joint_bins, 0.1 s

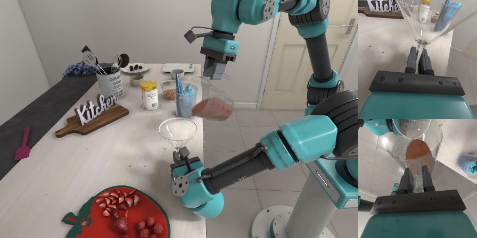R joints -41 40 65 -17 74 11, 633 105 327, 20 14 -97, 55 -84 -1, 22. L joints 11 50 75 79 70 51, 743 174 64, 35 -94 -3, -94 -35 0, 9. Camera 749 722 572, -2 -84 -54, -100 3 -2

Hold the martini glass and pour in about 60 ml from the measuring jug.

128 135 114 130 142 125 45 128 128 128 128 128 128 18
